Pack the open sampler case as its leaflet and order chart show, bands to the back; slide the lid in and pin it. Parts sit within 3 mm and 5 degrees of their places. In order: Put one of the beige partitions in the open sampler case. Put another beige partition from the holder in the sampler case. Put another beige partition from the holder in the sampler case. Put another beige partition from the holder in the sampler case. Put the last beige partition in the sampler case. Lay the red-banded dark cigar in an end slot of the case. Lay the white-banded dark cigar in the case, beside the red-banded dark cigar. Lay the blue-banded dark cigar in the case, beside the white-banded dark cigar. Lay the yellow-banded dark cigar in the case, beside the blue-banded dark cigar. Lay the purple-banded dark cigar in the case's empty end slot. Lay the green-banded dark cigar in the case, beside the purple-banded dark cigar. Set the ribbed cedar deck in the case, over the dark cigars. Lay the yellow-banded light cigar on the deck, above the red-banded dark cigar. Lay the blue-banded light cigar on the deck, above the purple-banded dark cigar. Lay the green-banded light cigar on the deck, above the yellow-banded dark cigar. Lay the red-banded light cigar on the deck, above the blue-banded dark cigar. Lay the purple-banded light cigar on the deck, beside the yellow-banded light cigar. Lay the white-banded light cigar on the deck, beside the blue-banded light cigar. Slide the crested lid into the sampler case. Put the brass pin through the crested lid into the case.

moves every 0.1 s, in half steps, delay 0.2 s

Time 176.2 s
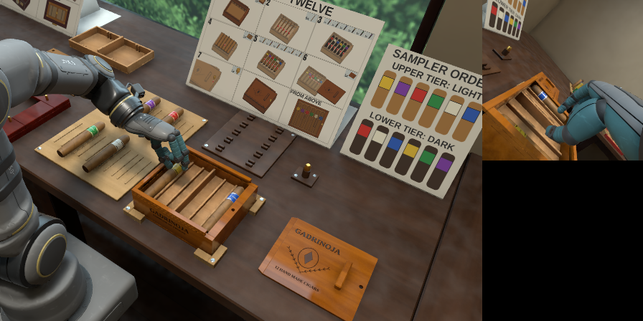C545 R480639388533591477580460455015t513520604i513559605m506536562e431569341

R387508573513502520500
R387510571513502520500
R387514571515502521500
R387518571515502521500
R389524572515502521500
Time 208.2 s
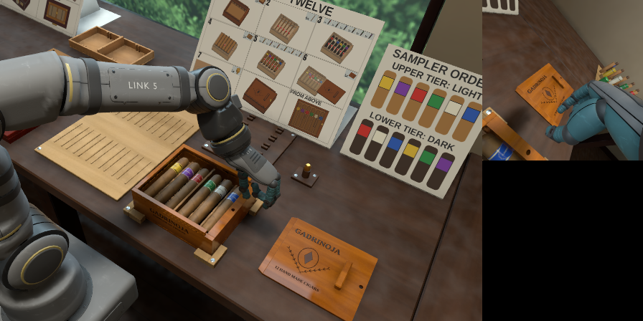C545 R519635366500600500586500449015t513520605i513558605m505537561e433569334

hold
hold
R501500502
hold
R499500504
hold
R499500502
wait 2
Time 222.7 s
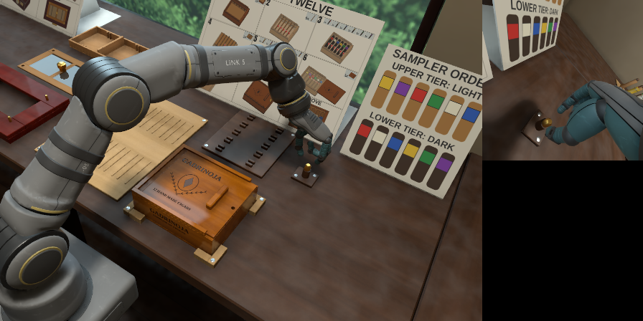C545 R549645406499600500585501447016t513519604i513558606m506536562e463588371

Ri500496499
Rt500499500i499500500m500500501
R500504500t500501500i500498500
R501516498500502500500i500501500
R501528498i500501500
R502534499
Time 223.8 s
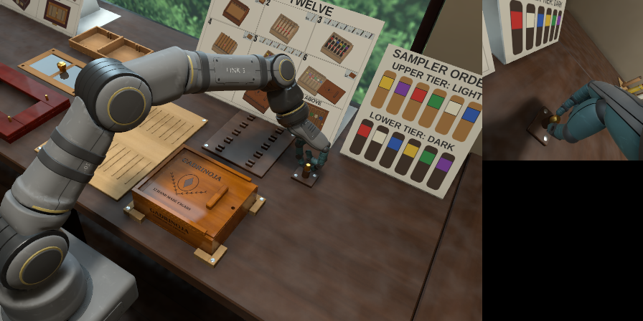C545 R549651406500600500584500446007t513525604i513553605m505536563e463589372

Rt500504500i501495500
Rt500501500i500498500
Rt501505499i501494498m500500499
Rt501508497i501490496m500500497
R500480500t501509497
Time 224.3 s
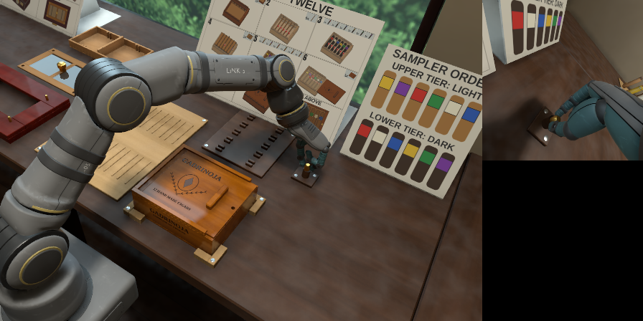C545 R549651406500600500585500447003t513527605i513550606m505536563e463589372

R500454500t501511497i502490497m500500497
R488434490i502490497m500500497
R474432476
R451446454i502489496m500500497
R430462433
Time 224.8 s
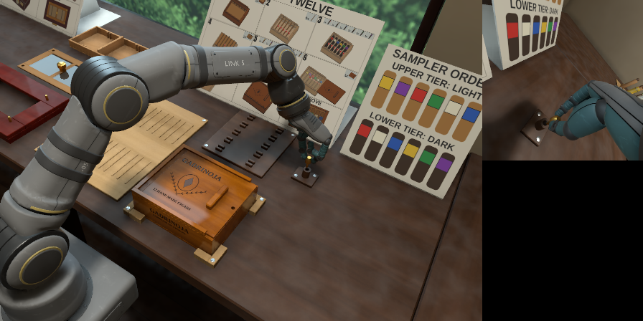C545 R548644405500600500585500447002t513529604i514549606m505537558e462587371

R413476420m500500497
R405482412i501489496
R401486410
R401490410m500501498
R403492411
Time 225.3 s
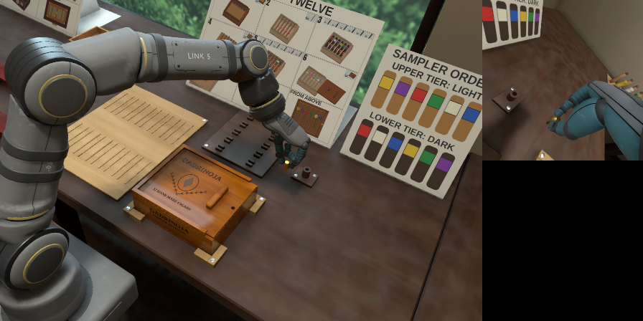C545 R533637391500600500585500447002t513529604i514549605m505537555e449575358

R405494413
R416502425
R434512441
R459514463
hold
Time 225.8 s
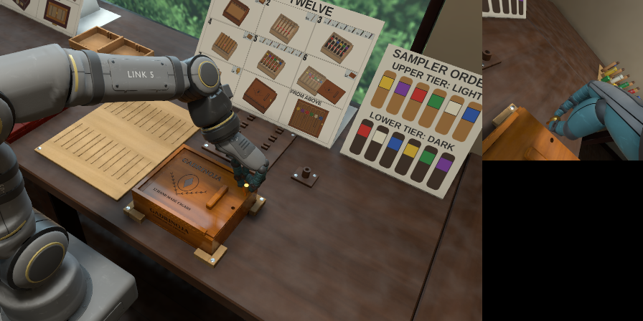C545 R514636373500600501585500448002t513528604i514549605m505538553e434569336

Rt502511496
hold
R500500500499500502500
hold
hold
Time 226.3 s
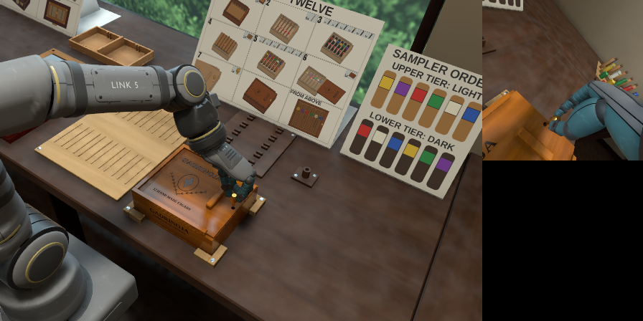C545 R510638370500600500585500447002t513529604i514549605m505538553e430569331

R502504501499500502500
R504510499
R504516499499500502500
R502520501
R500522500
R500522500t502508498i501492497
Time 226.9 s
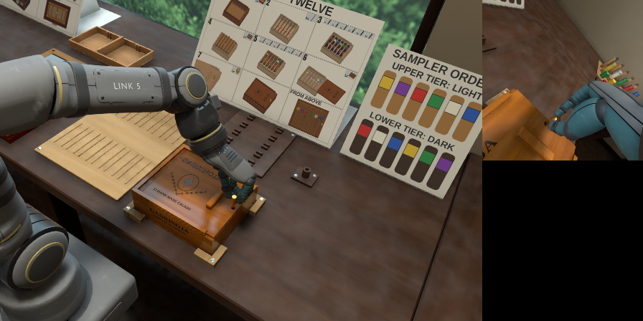C545 R510639370499600500585501447002t513529604i514549605m505538553e431569331

R502516501t501503499i500497499
R502508501500498500500t500499500i500501500
Rt500499500i500501500
Rt500498500i500502500
Rt500498500i500502500
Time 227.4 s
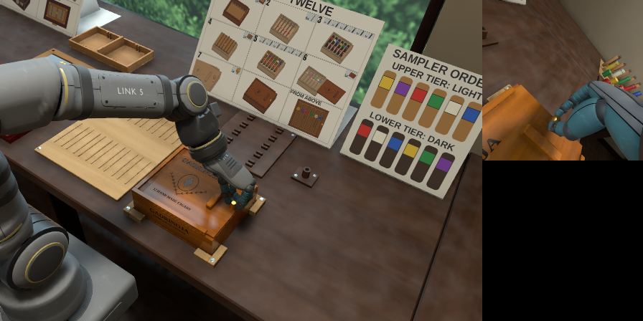C545 R510643370498600500585501447004t513528604i514550606m505538553e432569333

Rt500495500i500505500m500500501
Rt499497500i499505500m500500503
Rt500498500m500500505
Rm500500505
R500486500
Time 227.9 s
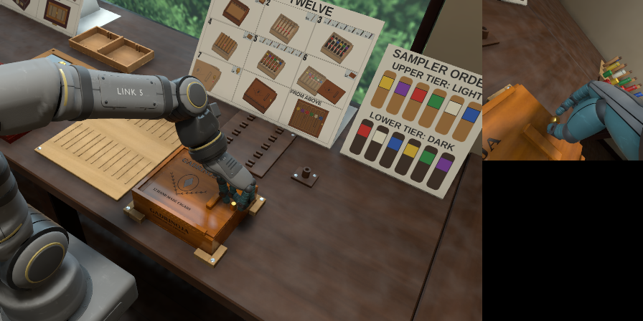C545 R510643370498600500585501448010t513523604i514555606m505538554e431569332

R500464500m500500503
R492436498t500494500i500505500
R481416492t500488500i500511500m500500502
R472404488t500484500i500515500
R467398484t500487500m500499502
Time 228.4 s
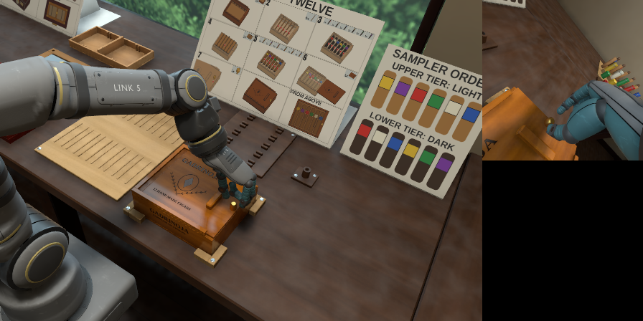C545 R509638370498600500585501448013t513522604i513558606m505537560e430569331

R467404484
R470416487
R478440491
R489466495
R496486499
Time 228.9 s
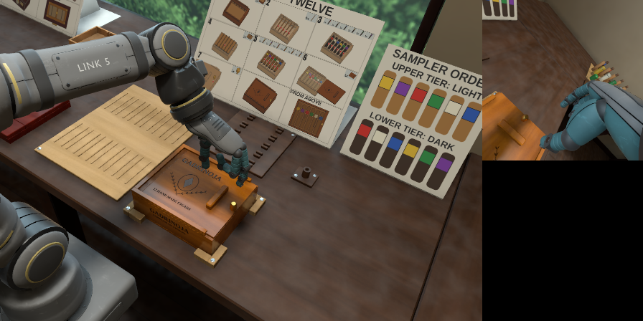C545 R503619367499600500586501448036t513506604i513572606m505536562e425571322

hold
hold
hold
hold
hold
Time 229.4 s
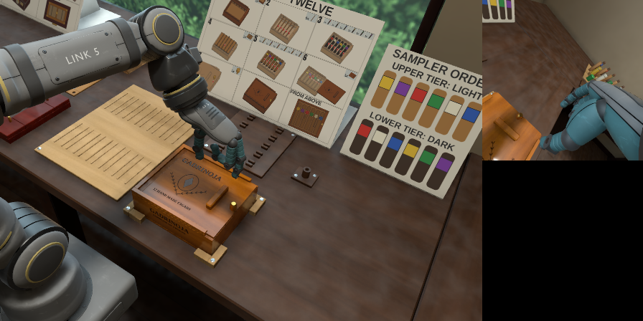C545 R501614366498600500586501448037t513505604i513572606m505536562e424571321

hold
hold
hold
hold
hold
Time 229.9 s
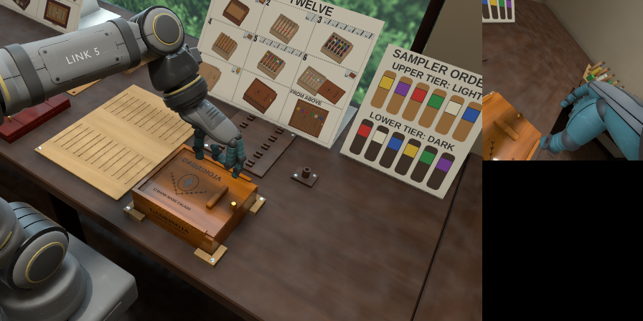C545 R501614366498600500586501448037t513505604i513572606m505536562e424571321

done
